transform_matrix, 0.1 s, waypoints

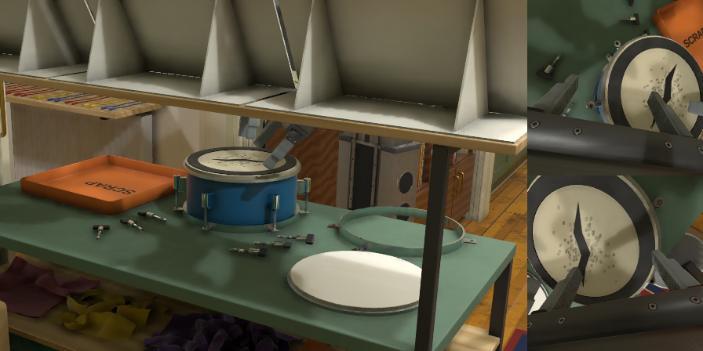R 412 38 996, 21 8 -98, -50 -85 -17, 100. L 503 206 998, 45 -42 -79, -50 -85 17, 100. Base. Camera 1537 1360 1386, -64 -72 -27, -75 66 3
right matrix: 0.842 -0.498 0.207 0.412 -0.521 -0.850 0.076 0.038 0.138 -0.172 -0.975 0.996; gripper: 0.100
left matrix: 0.742 -0.496 0.451 0.503 -0.312 -0.851 -0.422 0.206 0.593 0.173 -0.786 0.998; gripper: 0.100
base: 0.000 0.000 0.000

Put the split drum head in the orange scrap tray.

right matrix: 0.846 -0.490 0.208 0.411 -0.514 -0.854 0.078 0.039 0.139 -0.173 -0.975 0.996
left matrix: 0.741 -0.496 0.452 0.502 -0.311 -0.851 -0.423 0.207 0.595 0.173 -0.785 0.997
base: 0.000 0.000 -0.082
